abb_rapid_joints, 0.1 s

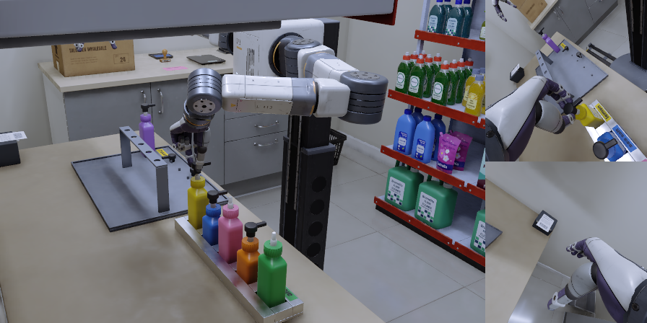R joints 96 85 -69 109 -96 81 -156, 490 -435 325, 0 0 -100, 100 0 0, 96, tips 15 -12 123, 21 106 124, 4 106 125, -13 107 122, -28 104 102. L joints 82 81 -79 103 125 -81 -74, 426 354 188, 2 0 -100, 7 100 0, 16, tips 15 -32 124, 24 -64 126, 6 -61 125, -10 -43 56, -22 -42 51. Torso joints 751. Base. Camera 792 1346 640, -40 -83 -39, -90 43 1
T_ROB_R: MoveAbsJ [95.7,84.6,-69.3,109.0,-96.1,81.1,-155.6], vmax, fine, tool0;
T_ROB_R: g_MoveTo 96.0;
T_ROB_R: Set_thumb [15.0,-12.0,123.1];
T_ROB_R: Set_index [21.1,105.6,124.2];
T_ROB_R: Set_middle [4.0,106.3,125.3];
T_ROB_R: Set_ring [-12.5,106.7,121.6];
T_ROB_R: Set_little [-28.1,104.4,102.2];
T_ROB_L: MoveAbsJ [82.3,81.2,-79.5,103.0,124.7,-81.1,-74.3], vmax, fine, tool0;
T_ROB_L: g_MoveTo 16.0;
T_ROB_L: Set_thumb [14.9,-31.6,123.8];
T_ROB_L: Set_index [23.9,-63.6,125.5];
T_ROB_L: Set_middle [5.8,-61.5,124.7];
T_ROB_L: Set_ring [-10.3,-43.2,56.1];
T_ROB_L: Set_little [-22.0,-41.9,51.2];
Set_torso [750.5];
Set_base [0.0,0.0,0.0];

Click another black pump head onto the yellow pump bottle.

T_ROB_R: MoveAbsJ [95.8,84.2,-69.2,108.9,-96.2,81.4,-155.4], vmax, fine, tool0;
T_ROB_R: Set_thumb [14.9,-12.0,123.1];
T_ROB_L: MoveAbsJ [81.4,81.2,-80.0,102.6,124.5,-80.4,-75.9], vmax, fine, tool0;
T_ROB_L: g_MoveTo 1.3;
T_ROB_L: Set_thumb [20.4,-66.6,107.1];
T_ROB_L: Set_index [20.2,-41.5,116.5];
T_ROB_L: Set_middle [5.4,-46.7,118.0];
T_ROB_L: Set_ring [-10.6,-42.7,55.5];
T_ROB_L: Set_little [-21.6,-41.9,51.3];
Set_base [0.0,0.1,0.0];
